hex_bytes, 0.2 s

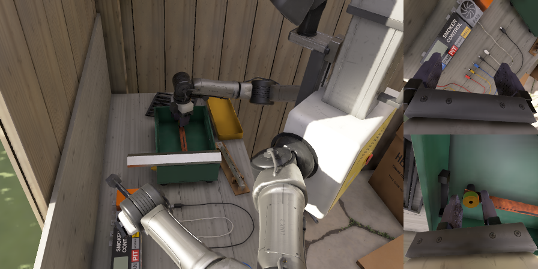R -28 879 1074, 0 100 0, 55 0 -84, 34. L -104 716 481, -14 89 44, 80 -16 58, 94. Base. Camera 965, 4 66 75, 100 -6 0

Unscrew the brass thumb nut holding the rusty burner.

8008008007FF800815FEB800800800800800800000800800800
